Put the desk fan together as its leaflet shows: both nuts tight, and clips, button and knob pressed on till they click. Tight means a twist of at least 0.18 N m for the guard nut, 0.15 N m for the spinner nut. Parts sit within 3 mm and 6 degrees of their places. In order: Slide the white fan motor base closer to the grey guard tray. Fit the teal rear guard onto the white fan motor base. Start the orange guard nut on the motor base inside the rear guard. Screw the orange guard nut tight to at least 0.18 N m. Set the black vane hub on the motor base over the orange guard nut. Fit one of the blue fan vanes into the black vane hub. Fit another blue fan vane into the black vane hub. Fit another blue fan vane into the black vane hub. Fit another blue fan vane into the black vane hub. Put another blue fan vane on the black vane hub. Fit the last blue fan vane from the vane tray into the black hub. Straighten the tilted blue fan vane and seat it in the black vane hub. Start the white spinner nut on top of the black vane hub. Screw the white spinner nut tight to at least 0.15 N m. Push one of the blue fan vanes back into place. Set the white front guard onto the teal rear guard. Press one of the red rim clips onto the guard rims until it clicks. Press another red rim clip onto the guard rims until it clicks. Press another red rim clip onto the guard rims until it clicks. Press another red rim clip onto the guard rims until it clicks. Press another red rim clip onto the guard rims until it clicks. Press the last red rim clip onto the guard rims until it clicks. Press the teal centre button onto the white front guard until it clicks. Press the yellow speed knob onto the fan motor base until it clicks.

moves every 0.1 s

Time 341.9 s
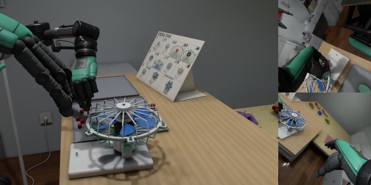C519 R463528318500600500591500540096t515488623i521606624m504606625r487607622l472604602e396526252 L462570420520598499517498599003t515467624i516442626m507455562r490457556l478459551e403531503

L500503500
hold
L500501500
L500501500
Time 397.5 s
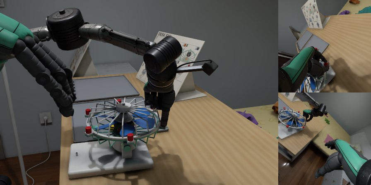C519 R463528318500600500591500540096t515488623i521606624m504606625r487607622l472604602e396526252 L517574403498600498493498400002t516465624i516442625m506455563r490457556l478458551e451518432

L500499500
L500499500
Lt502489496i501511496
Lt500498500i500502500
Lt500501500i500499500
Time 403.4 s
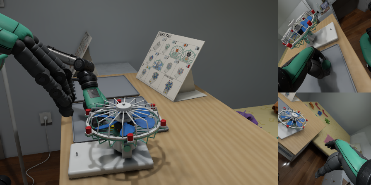C519 R463528318500600500591500540096t515488623i521606624m504606625r487607622l472604602e395526252 L460604450500600498450501587020t515478624i515429625m507457572r490460564l479460558e377537507

Lt500494499m500500497r500500497
Lm500500497r500500497l500500498
Lm500500497l500500498
Lm500500497r500500497l500499498
L500500500
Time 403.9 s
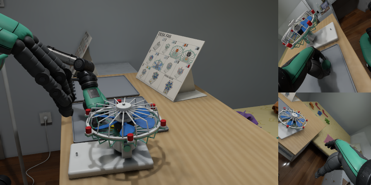C519 R463528318500600500591500540096t515488623i521606624m504606625r487607622l472604602e395526252 L460604450500600499450501587020t515478624i515429625m507456568r491460560l479460555e377537507

L500496500t501494499m500500497r499499498l500499498
L500490500
L500479500
L500468500500501500500t500496500i500504500m500499500r500499500
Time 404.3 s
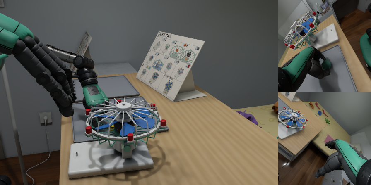C519 R463528318500600500591500540096t515488623i521606624m504606625r487607622l472604602e395526252 L460600450500600499450501587020t516478624i515429625m507456565r490459559l478459553e376538507

L500455500m500500501r500499501l501500501
L500445499500501501500m500500502
L501440498500502501500t500496499r500500501
L504441495
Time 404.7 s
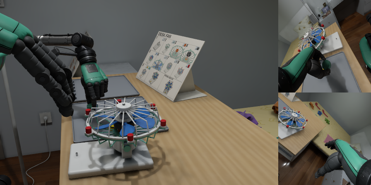C519 R463528318500600500591500540096t515488623i521606624m504606625r487607622l472604602e395526252 L460579450500600498452501588020t515478625i515429626m507456567r490458560l479459554e376537507

L514449483t500493499i501507499
L524460470500501501500t500492499i501508499
L532474459m500500499r500500499
L536486454500501500500l500500499
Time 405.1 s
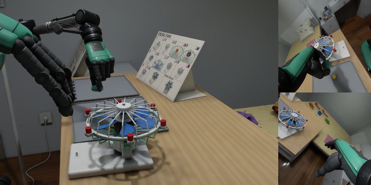C519 R463528318500600500591500540096t515488623i521606624m504606625r487607622l472604602e395526252 L469561439499600499453501588020t515477624i515429626m507456567r490459560l479459554e392528506

L537493452t501493499e553472483
L537494452e551473479
L535493455m500499499r500499499e547475475
L531496460
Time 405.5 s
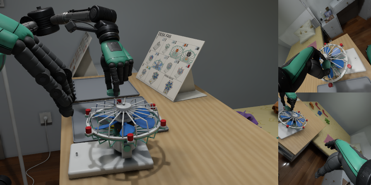C519 R463528318500600500591500540096t515488623i521606624m504606625r487607622l472604602e396526252 L483558419498600499454500589020t515477625i515429626m507456566r490458559l479459553e413516497

L522502472
L512509485
L505507495
Lt500495499i501505499
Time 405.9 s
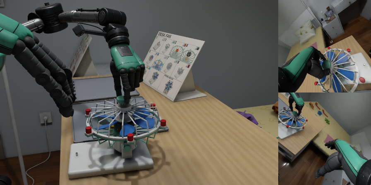C519 R463528318500600500591500540096t515488623i521606624m504606625r487607622l472604602e396526252 L490560411499600499454500589020t515477625i515429626m507455565r490458558l479459553e421514491

Lm500501501r500501501l500500501
Lt500494499m500501502
Lr500501502l500501501
L500501501
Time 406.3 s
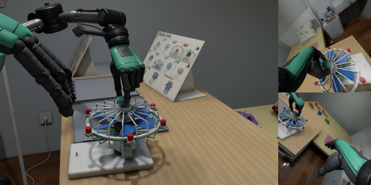C519 R463528318500600500591500540096t515488623i521606624m504606625r487607622l472604602e396526252 L490560411499600499454501589020t515478625i515429626m507456567r490459559l478459554e421514492

L500502502
L500503501
L500503500
L500503500
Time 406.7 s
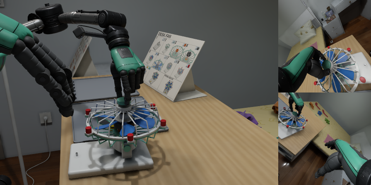C519 R463528318500600500591500540096t515488623i521606624m504606625r487607622l472604602e396526252 L490561411499600499454501589020t515478625i515429626m507456567r490459560l478460554e421515492

L500502500
L500502500
hold
L500500500
